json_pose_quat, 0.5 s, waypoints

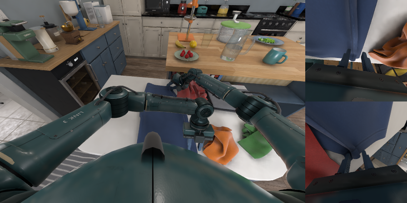R 670 -127 832, 42 48 -77, 12 81 57, 34. L 257 -188 827, -36 -6 -93, -15 -98 12, 33. Base. Head 0 49. Camera 107 0 1312, 66 0 -75, 0 -100 0
{"right": {"position": [0.670, -0.127, 0.832], "rotation": [0.186, 0.121, 0.933, 0.284], "gripper": 0.034}, "left": {"position": [0.257, -0.188, 0.827], "rotation": [0.045, 0.979, -0.083, -0.179], "gripper": 0.033}, "base": [0.000, 0.000, 0.000], "head": [0.001, 0.852]}

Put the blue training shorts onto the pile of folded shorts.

{"right": {"position": [0.665, -0.154, 0.843]}, "left": {"position": [0.254, -0.208, 0.836], "rotation": [0.125, 0.971, -0.096, -0.179], "gripper": 0.034}}
